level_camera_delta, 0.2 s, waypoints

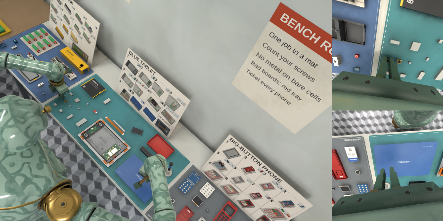R 110 1196 372, 0 100 0, -83 0 56, 13. L -376 1256 838, -1 100 0, 71 0 -70, 7. Base. Camera 1282, 13 84 53, 99 -15 0

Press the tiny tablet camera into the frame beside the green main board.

R500500500 L519479483500500500499 B500500500
